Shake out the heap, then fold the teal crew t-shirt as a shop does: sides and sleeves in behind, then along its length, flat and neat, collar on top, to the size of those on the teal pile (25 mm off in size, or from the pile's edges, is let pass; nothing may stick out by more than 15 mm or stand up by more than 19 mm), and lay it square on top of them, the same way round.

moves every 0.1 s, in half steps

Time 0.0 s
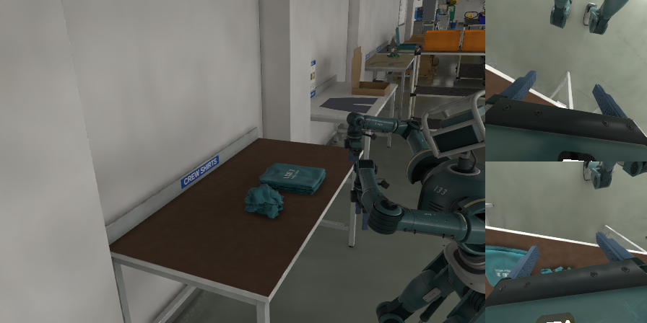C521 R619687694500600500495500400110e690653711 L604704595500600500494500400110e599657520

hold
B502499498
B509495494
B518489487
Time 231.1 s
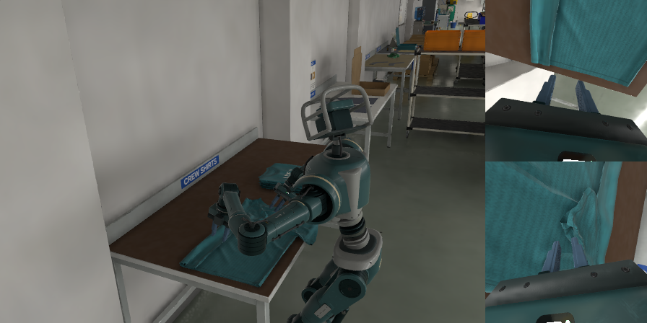C521 R527751712439577480422437498022e625685753 L467719601477597512585526454040e500672522

hold
R504492499499502496503 L487516507499500496500
R510486501501504490505 L474532511496498492500
R514482502502506488500 L469538513496498492500e475502526
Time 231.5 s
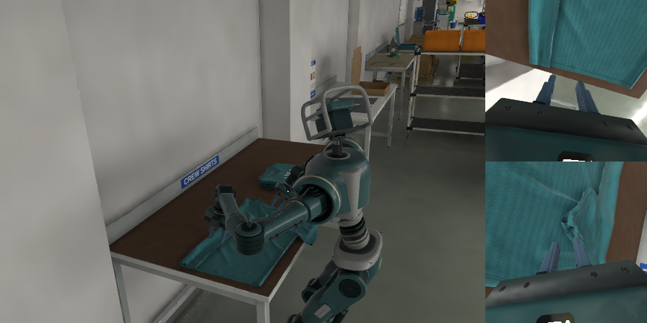C521 R528750712442579481419441499027e625684753 L464723602480597510586522454040e497673524

R515482500500506487500 L469538511496500492497
R516482501500506487500 L469536511496500492497
R515482500500506487504 L469538511496498492500
R515484500500506487500 L469538513496498492500
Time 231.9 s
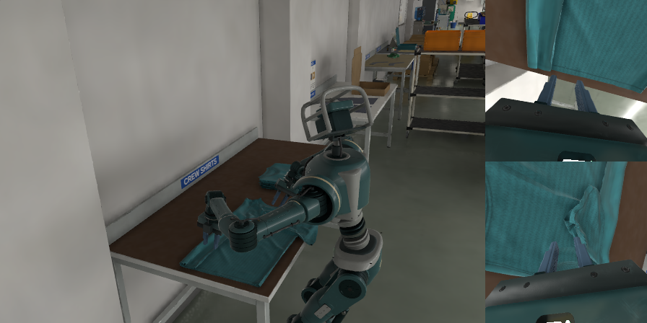C521 R531746712449584484414449503031e625683753 L457731605486599507588516454037e493674530

R515484500502506488500e495488503 L469538513496498492500
R515482500502506488500 L469536513496500492500
R515482500500506487505 L469536511496500492500
R515484500500506487500 L469536511498498493500
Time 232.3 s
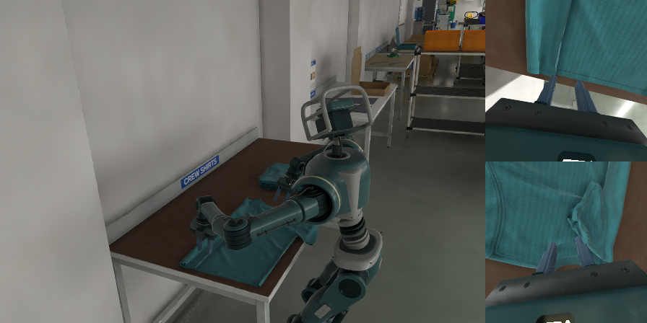C521 R534742712456589486410457507036e624681754 L450739608492600504589509454037e488677537

R515482500500506487500 L469538511498498493497
R515482498500506487500 L471538512496498492497
R515482500502506488504 L469536513496500492500
R515484500502506488500 L469536513496500492500
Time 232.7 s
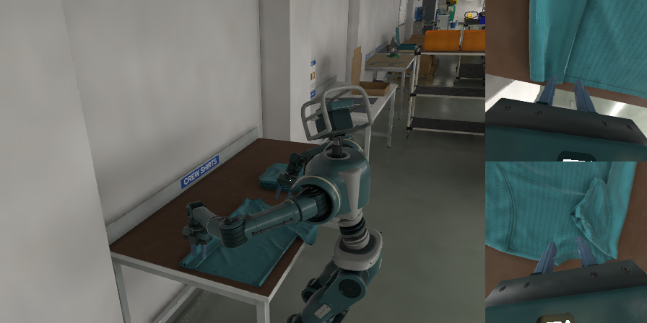C521 R537738712464592489407465511040e623680754 L444747610498600501589503455034e484680545

R515484500499506489500 L472534510497498495500
R508490500500502494500 L483520507499498497500
L495506503
R501500498 L500500500
